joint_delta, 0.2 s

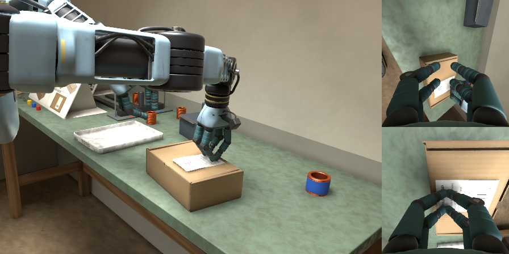R joints 84 -3 -99 42 95 -76 -136, 572 14 91, 0 7 -100, -100 0 0, 0, tips 19 -3 130, 19 7 130, -19 6 131, -19 -5 131. L joints 110 54 -118 136 -127 71 91, 455 160 185, 58 0 -82, 82 0 58, 18, tips 19 17 131, 19 -17 131, -19 -17 131, -19 17 131. Torso joints 752. Base. Camera 55 -698 454, 51 80 -32, 85 -52 4

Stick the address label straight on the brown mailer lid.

R491499501493501508493500t500514493i500479489m500478487r500523486 L501500500497503500497499t500501500i500500500m500500500r500501500 B500500500
